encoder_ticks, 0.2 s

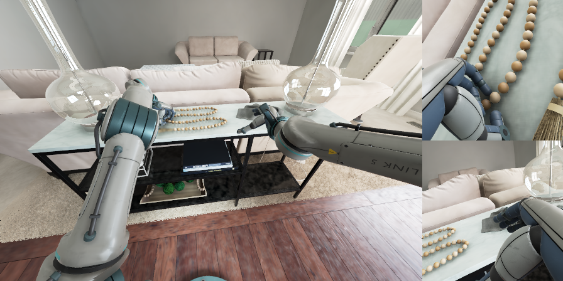R joints 149 32 50 115 44 38 -43, 583 37 891, 39 71 -59, 92 -31 23, 93, tips 15 -10 122, 21 103 119, 4 105 123, -13 105 119, -28 101 98. L joints 127 5 -47 59 -136 73 94, 656 438 759, -5 2 -100, -98 21 6, 11, tips 17 -27 104, 17 -69 106, 7 -36 87, -9 -31 78, -18 -32 71. Torso joints 483. Camera 131 27 1151, 74 24 -63, 31 -95 0
3746,2410,2613,3353,2553,2478,1555,93,15,-10,122,21,103,119,4,105,123,-13,105,119,-28,101,98,3496,2105,1511,2714,504,2881,3121,11,17,-27,104,17,-69,106,7,-36,87,-9,-31,78,-18,-32,71,483

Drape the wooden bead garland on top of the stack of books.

3714,2397,2633,3342,2489,2514,1620,93,15,-10,122,21,103,119,4,105,123,-13,105,119,-28,101,98,3495,2104,1511,2715,505,2880,3120,7,18,-29,104,18,-64,105,7,-36,87,-9,-31,79,-18,-32,71,483
